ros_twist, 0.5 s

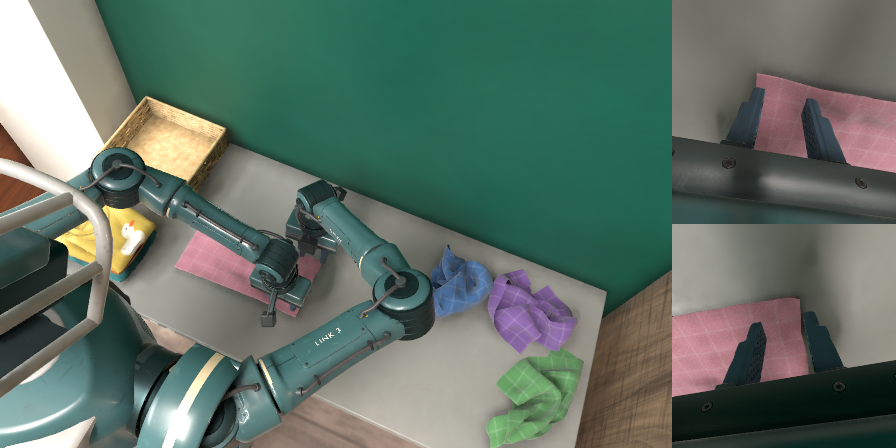R 464 -196 830, -6 -1 -100, 4 -100 0, 37. L 341 -183 833, 3 0 -100, 3 100 0, 37. Base. Camera -14 -397 1911, 46 15 -88, 39 -92 5

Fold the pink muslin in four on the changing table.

right_twist: {linear: {x: 0.000, y: 0.003, z: -0.003}, angular: {x: 0.01, y: -0.01, z: -0.02}}
right_gripper: {position: 0.037}
left_twist: {linear: {x: 0.002, y: -0.005, z: -0.002}, angular: {x: -0.01, y: 0.01, z: 0.04}}
left_gripper: {position: 0.037}
cmd_vel: {linear: {x: 0.000, y: 0.000}, angular: {z: 0.000}}
